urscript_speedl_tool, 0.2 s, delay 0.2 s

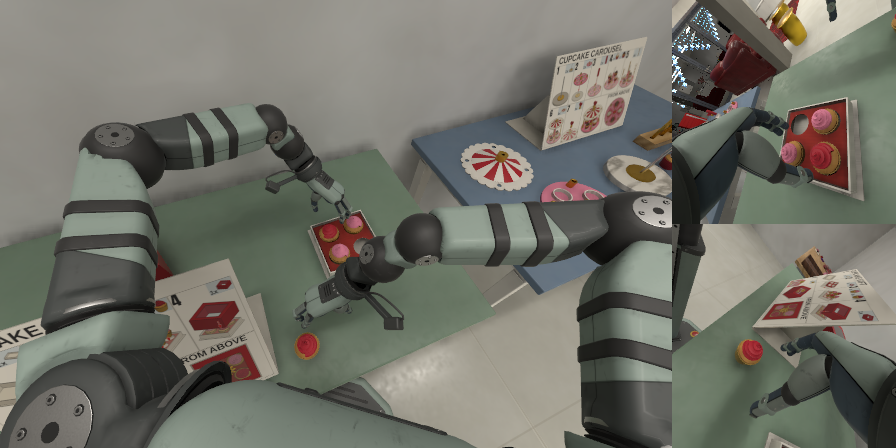R -21 535 152, 0 100 0, -97 0 -23, 80, tips 12 -8 104, 20 83 106, 6 86 105, -8 34 55. L -17 530 403, 0 100 -1, -92 0 40, 62, tips 13 -2 105, 20 -77 106, 6 -77 105, -8 -34 55. Base. Head 14 55. Camera 656, 0 82 57, 100 0 0

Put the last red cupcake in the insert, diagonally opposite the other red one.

speedl(in_tool([0.034, 0.090, 0.031, 0.01, 0.01, -0.44]), a=5) # right
rq_move(1) # right
set_thumb([0.000, 0.000, 0.000]) # right
set_index([0.000, 0.000, 0.000]) # right
set_middle([0.000, 0.000, 0.000]) # right
set_ring([0.000, 0.000, 0.000]) # right
speedl(in_tool([0.000, 0.002, 0.001, 0.00, 0.00, 0.00]), a=5) # left
rq_move(57) # left
set_thumb([0.000, 0.000, 0.000]) # left
set_index([0.000, 0.000, 0.000]) # left
set_middle([0.000, 0.000, 0.000]) # left
set_ring([0.000, 0.000, 0.000]) # left
set_base([0.000, 0.000, 0.00])
set_head([0.00, 0.00])
